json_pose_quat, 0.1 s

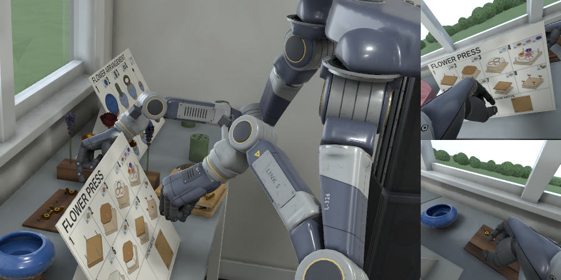R 579 -149 112, 9 47 -88, 100 -4 8, 11, tips 15 28 124, 15 66 126, 6 43 74, -10 40 66, -21 39 59. L 360 113 176, 4 -25 -97, -98 -17 0, 0, tips 14 -38 125, 16 -55 126, 6 -43 74, -10 -40 66, -22 -39 60. Base. Camera 355 1092 730, -4 -93 -37, -100 1 9
{"right": {"position": [0.579, -0.149, 0.112], "rotation": [0.138, -0.693, -0.678, -0.203], "gripper": 0.011, "thumb": [0.015, 0.028, 0.124], "index": [0.015, 0.066, 0.126], "middle": [0.006, 0.043, 0.074], "ring": [-0.010, 0.040, 0.066], "little": [-0.021, 0.039, 0.059]}, "left": {"position": [0.360, 0.113, 0.176], "rotation": [0.084, 0.760, -0.637, 0.099], "gripper": 0.000, "thumb": [0.014, -0.038, 0.125], "index": [0.016, -0.055, 0.126], "middle": [0.006, -0.043, 0.074], "ring": [-0.010, -0.040, 0.066], "little": [-0.022, -0.039, 0.060]}, "base": [0.000, 0.000, 0.000]}

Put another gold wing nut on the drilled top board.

{"right": {"position": [0.613, -0.153, 0.106], "rotation": [0.138, -0.745, -0.614, -0.222], "thumb": [0.015, 0.027, 0.124], "index": [0.014, 0.065, 0.126], "little": [-0.022, 0.039, 0.059]}, "left": {"thumb": [0.015, -0.038, 0.125], "index": [0.015, -0.055, 0.126], "little": [-0.021, -0.039, 0.060]}}
